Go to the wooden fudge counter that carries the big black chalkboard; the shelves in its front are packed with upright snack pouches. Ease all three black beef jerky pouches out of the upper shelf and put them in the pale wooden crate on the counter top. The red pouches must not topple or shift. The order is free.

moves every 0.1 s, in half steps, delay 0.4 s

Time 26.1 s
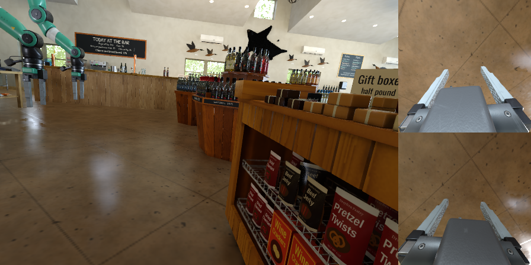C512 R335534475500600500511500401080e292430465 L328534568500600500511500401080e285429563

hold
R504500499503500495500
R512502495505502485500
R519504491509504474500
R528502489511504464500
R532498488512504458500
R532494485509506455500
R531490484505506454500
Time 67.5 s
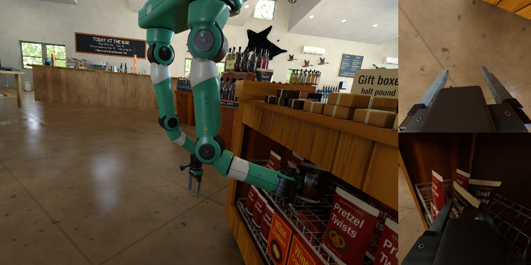C512 R599578448554520581583500445043e510546412 L504650529500600500548500413080e467545509

R498500501
hold
hold
R500500500500500500497
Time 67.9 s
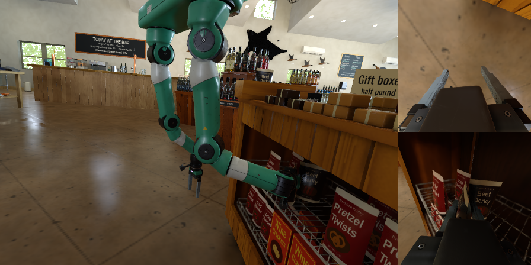C512 R599578449554520581583500445030e510546412 L504650529500600500548500413080e467545509

hold
R500500500500500500497
hold
R500500500499500498497
R500500500499500498497
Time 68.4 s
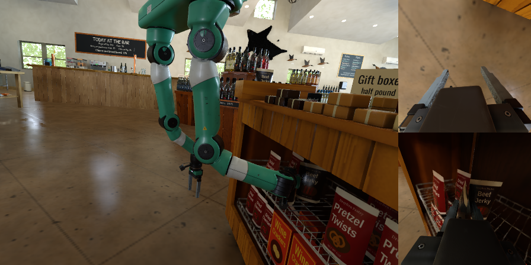C512 R599578449554520581583500445027e510546412 L504650529500600500548500413080e467545509

R500500500500500500497
R500500500500500500497
R500500500500500500497
R500500500500500500497
R500500500500500500497
R500500500500500500497
R500488500500502500497
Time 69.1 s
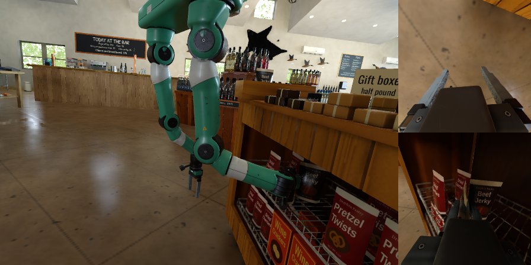C512 R599578449554520581583499445023e510546412 L504650529500600500548500413080e467545509

R497468500500502500497
R496448498500500500497
R495438497500500500500
R495446497501500502497
R496466498
R498486501500500500497
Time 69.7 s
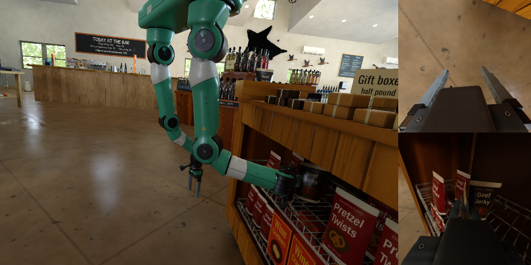C512 R599576449555521581583499444021e509546413 L504650529500600500548500413080e467545509

hold
R500500500500500500497
hold
hold
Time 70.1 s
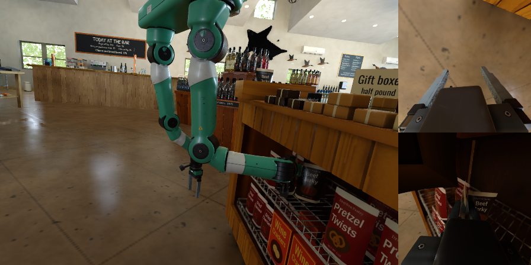C512 R598567448555521581583500444020e506546413 L504650529500600500548500413080e467545509

R484500472
R462500443502500499497
R437500417
R416500409502504499500
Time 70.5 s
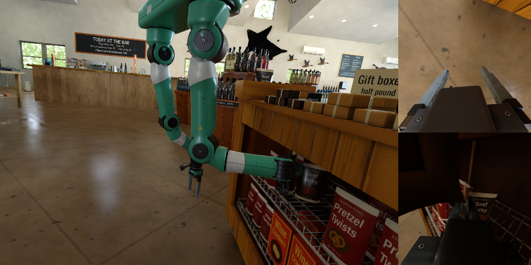C512 R598566448555521581583500444019e506546413 L504650529500600500548500413080e467545509

R403500412500508500500
R392500421500510500500
R387502439503510500500
R388502465504510499500
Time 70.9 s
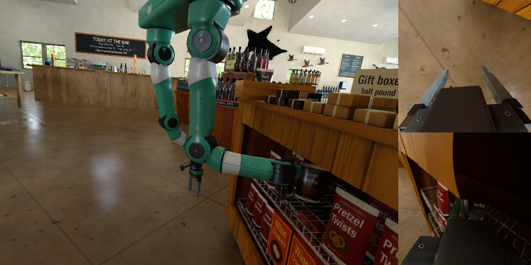C512 R590566438555521581583500444019e502546414 L504650529500600500548500413080e467545509

R415500523509506498500
R447500583513504494500
R472498624516500491500
R483494636514498488500
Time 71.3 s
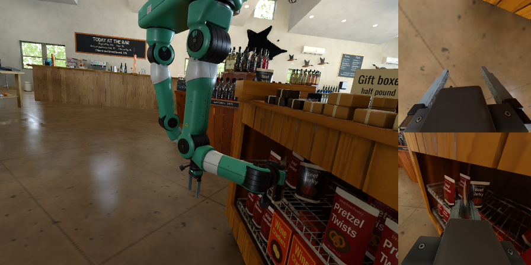C512 R574567426560520578579500439019e497546420 L504650529500600500548500413080e467545509

R484494625511496488500
R483496609511494488500
R483498597511494488500
R483500591511494488500
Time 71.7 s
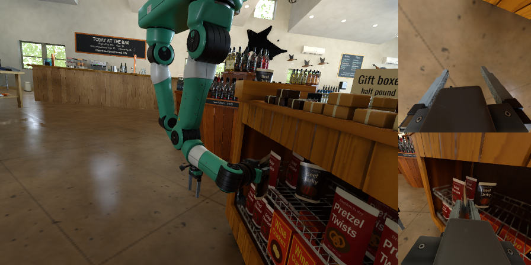C512 R563567435563513577577502436019e489543433 L504650529500600500549500413080e467545509

R482500589509494489500
R479500586509494489500
R479498586508492491500
R479496586508492493500
